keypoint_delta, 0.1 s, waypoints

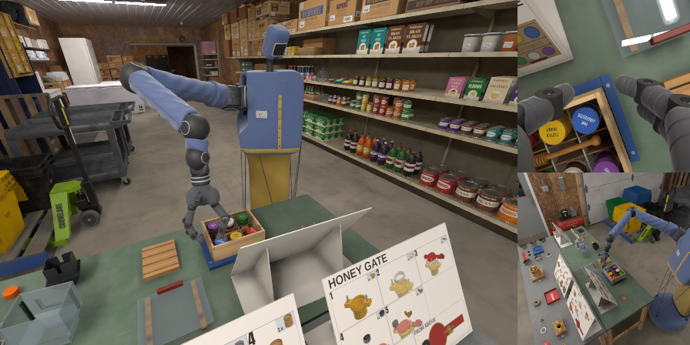R -185 542 628, 6 96 -28, -100 6 -2, 58, tips 0 -45 177, 15 21 178, -15 51 178. Base. Camera 1485, -1 44 90, 100 2 0

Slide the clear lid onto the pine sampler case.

R467503460462502492519502523t500520500i500500500m500481500 B500501500
